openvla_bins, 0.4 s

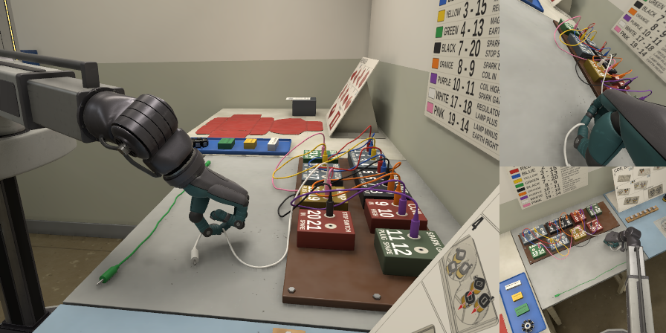R -45 118 629, 2 96 29, 90 -14 41, 0, tips 18 41 102, 20 51 102, 7 33 70, -8 29 64, -17 31 57. Base. Camera 314, -2 -95 -30

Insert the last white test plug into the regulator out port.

128 128 128 128 128 128 13 127 112 134 125 147 136 127 130 140 128 129 139 127 129 138 128 128 128
